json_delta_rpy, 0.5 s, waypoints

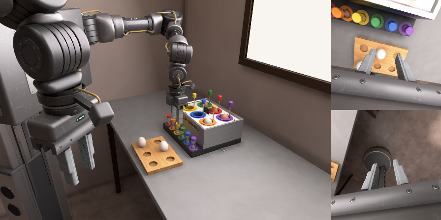R 419 -300 1186, 0 0 -100, -9 -100 0, 33. L 423 334 969, 0 0 -100, 68 -73 0, 46. Base. Camera 668 -573 1459, -28 86 -43, 95 30 -2

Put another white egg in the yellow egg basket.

{"right": {"position": {"x": 0.4, "y": -0.5, "z": -0.1}, "rotation": {"roll": 0.0, "pitch": -0.1, "yaw": 0.0}}, "left": {"position": {"x": -53.0, "y": -37.9, "z": -58.0}, "rotation": {"roll": -0.1, "pitch": 0.2, "yaw": 0.4}}, "base": {"forward": 0.0, "left": 0.0, "turn_left": -0.1}}
